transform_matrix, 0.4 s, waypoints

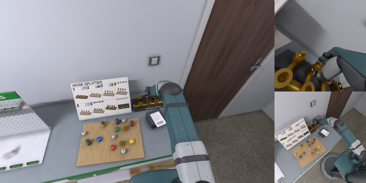R 780 70 71, 11 2 -99, 99 6 11, 22, tips 16 29 123, 23 68 126, 6 64 125. Base. Camera 20 172 928, 69 -1 -72, -2 -100 0
matrix: -0.061 0.992 0.113 0.780 0.998 0.059 0.020 0.070 0.013 0.114 -0.993 0.071; gripper: 0.022; thumb: 0.016 0.029 0.123; index: 0.023 0.068 0.126; middle: 0.006 0.064 0.125
base: 0.000 0.000 0.000

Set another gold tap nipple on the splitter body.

matrix: -0.060 0.991 0.116 0.780 0.998 0.058 0.018 0.070 0.011 0.117 -0.993 0.068; gripper: 0.030; thumb: 0.016 0.024 0.123; index: 0.023 0.073 0.126; middle: 0.005 0.069 0.125
